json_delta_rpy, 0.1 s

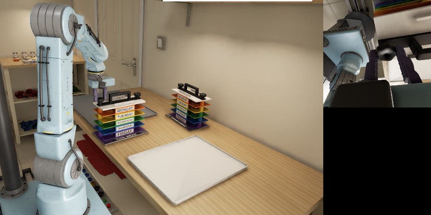R 292 269 194, -1 0 -100, 100 7 -1, 31. Base. Camera -80 -673 546, 57 74 -36, 81 -59 6

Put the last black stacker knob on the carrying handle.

{"arm": {"position": {"x": 0.5, "y": 2.6, "z": 0.0}, "rotation": {"roll": -0.3, "pitch": -0.2, "yaw": -10.3}, "grip": 0.02}}
